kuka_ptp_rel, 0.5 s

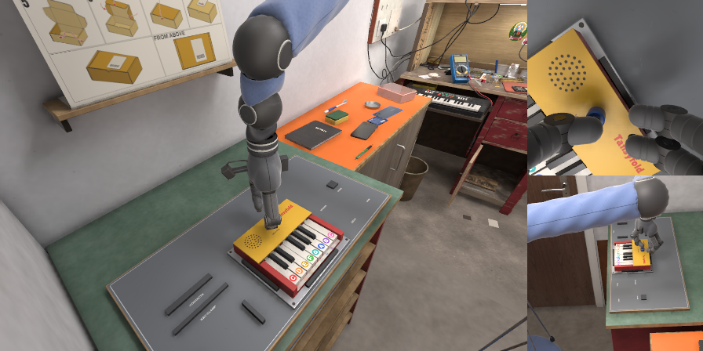R joints 102 27 -119 100 -65 7 -137, 766 -123 78, -1 0 -100, 47 -88 0, 21, tips 0 -23 158, 15 21 160, -15 20 160. Torso joints 718. Camera 629 293 524, 25 -75 -60, -96 -29 -4

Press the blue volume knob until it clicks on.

PTP_REL {A1 -0.68, A2 -0.15, A3 -0.19, A4 -0.35, A5 0.39, A6 -0.51, A7 -0.15}
GRIP(21.0)
